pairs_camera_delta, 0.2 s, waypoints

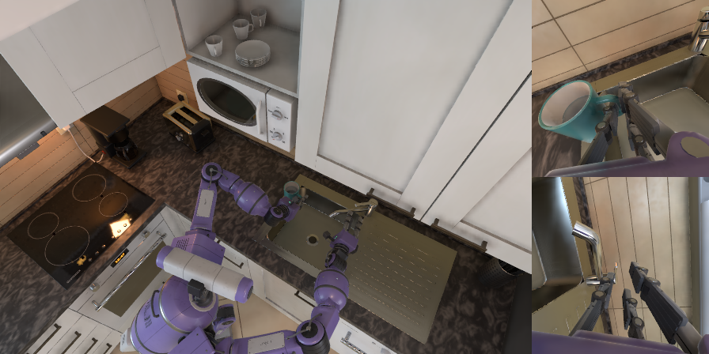R 389 192 1446, 44 -64 63, 37 -51 -78, 22. L 177 118 1612, 58 -23 78, 73 57 -37, 8. Camera 2347, -3 -58 -81

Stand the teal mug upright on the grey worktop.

R: position x=-3 y=+1 z=-4 rotation rx=-0.1 ry=-0.1 rz=-0.3 | L: position x=-35 y=-33 z=+19 rotation rx=+0.2 ry=-5.1 rz=-6.2 grip=-8
